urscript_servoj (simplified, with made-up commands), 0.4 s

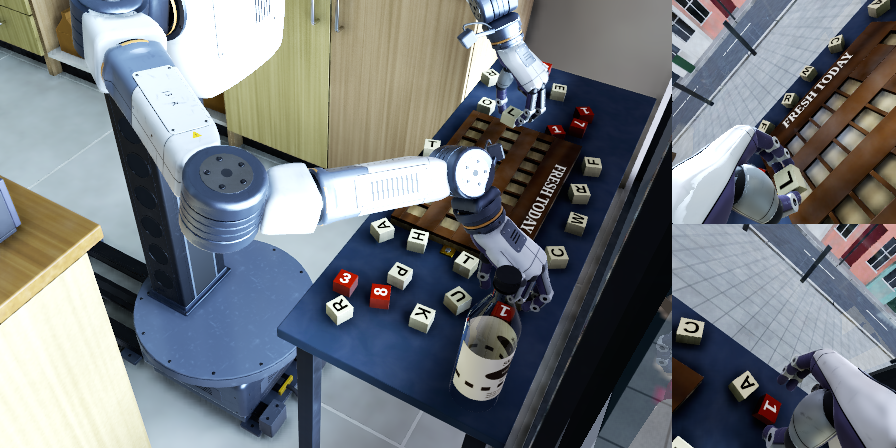R joints 76 29 -90 84 -134 63 -115, 666 -104 822, -1 0 -100, 100 2 -1, 51, tips 15 14 124, 24 80 125, 6 80 125, -10 40 66, -22 39 59. L joints 46 70 -57 116 52 -61 36, 515 320 836, -5 6 -100, -98 18 6, 26, tips 15 -26 124, 24 -66 126, 6 -67 125, -10 -43 56, -22 -42 51. Torso joints 636. Base. Camera 767 -810 1588, -35 63 -69, 86 51 3
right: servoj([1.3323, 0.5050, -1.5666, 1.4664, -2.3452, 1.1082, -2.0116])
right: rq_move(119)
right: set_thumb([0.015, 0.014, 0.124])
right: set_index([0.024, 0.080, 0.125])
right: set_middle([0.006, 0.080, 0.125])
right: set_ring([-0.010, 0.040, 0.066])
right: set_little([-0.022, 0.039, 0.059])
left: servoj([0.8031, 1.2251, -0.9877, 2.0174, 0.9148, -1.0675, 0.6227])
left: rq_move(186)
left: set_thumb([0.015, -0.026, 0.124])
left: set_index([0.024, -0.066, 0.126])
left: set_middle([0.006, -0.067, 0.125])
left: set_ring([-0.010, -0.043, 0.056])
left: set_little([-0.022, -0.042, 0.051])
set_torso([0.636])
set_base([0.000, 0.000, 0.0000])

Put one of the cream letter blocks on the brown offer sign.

right: servoj([1.3318, 0.5049, -1.5665, 1.4657, -2.3450, 1.1073, -2.0119])
right: rq_move(118)
right: set_thumb([0.015, 0.013, 0.124])
right: set_little([-0.021, 0.039, 0.059])
left: servoj([0.8987, 1.0808, -1.0356, 1.8987, 1.3262, -1.0216, -0.2428])
left: rq_move(226)
left: set_thumb([0.016, -0.036, 0.122])
left: set_index([0.023, -0.060, 0.124])
left: set_middle([0.006, -0.062, 0.123])
left: set_ring([-0.011, -0.043, 0.056])
left: set_little([-0.021, -0.041, 0.051])
